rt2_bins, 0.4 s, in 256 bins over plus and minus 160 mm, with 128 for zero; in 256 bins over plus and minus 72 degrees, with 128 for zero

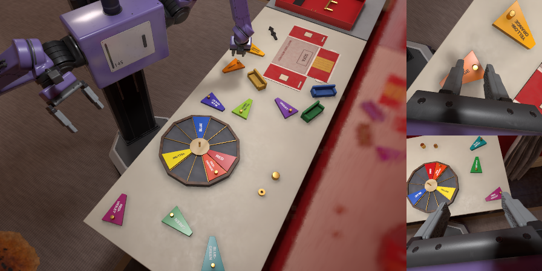R 386 -272 372, 61 19 -77, 36 -93 5, 94. L 207 503 80, -30 26 -92, 65 76 0, 38. Base. Camera 979 -298 1029, -43 33 -84, 60 80 0

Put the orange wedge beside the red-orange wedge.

0 128 128 128 128 128 128 0 128 128 127 128 128 128 152 128 128 128
